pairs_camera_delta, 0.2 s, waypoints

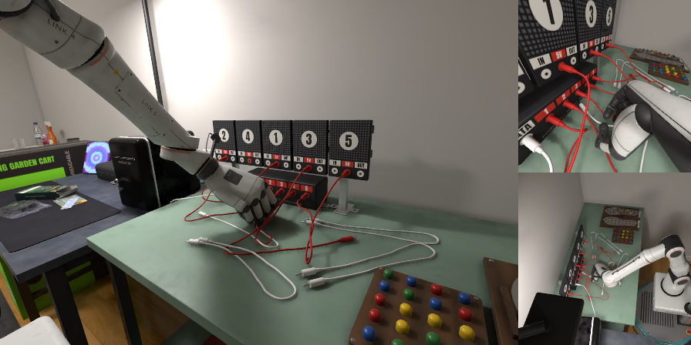R -1 119 731, 27 72 64, 88 8 -47, 2, tips 24 50 154, 25 84 156, 9 62 105, -14 57 93, -30 55 84. Base. Camera 1097, -6 -96 -28

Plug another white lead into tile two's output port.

position x=+0 y=+5 z=+1 rotation rx=+0.1 ry=-0.1 rz=+0.0 grip=-1 thumb thumb_x=+0 thumb_y=+0 thumb_z=+0 index index_x=+0 index_y=-1 index_z=+0 middle middle_x=+0 middle_y=+0 middle_z=+0 ring ring_x=+0 ring_y=+0 ring_z=+0 little little_x=+0 little_y=+0 little_z=+0 | base forward=+0 left=+0 turn_left=+0.0
